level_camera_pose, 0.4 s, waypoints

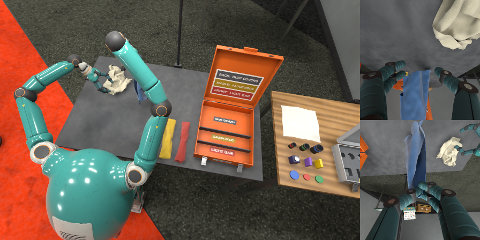R -191 674 685, 8 85 53, -99 -1 16, 0, tips 0 -4 145, 12 5 147, -12 5 148. L -407 972 739, 58 81 -9, 15 0 99, 59, tips 0 39 145, 12 -38 147, -12 -37 146. Base. Camera 1124, 4 89 46, 100 -5 0
R452669421508585553401499516000t500500500i500500500m500500500 L398743435558581491515500599059t500500500i500500500m500500500 B500500500

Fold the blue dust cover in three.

R452663422509583555401500516000t500514493i500490495m500486494 L398743434561579490516500599060
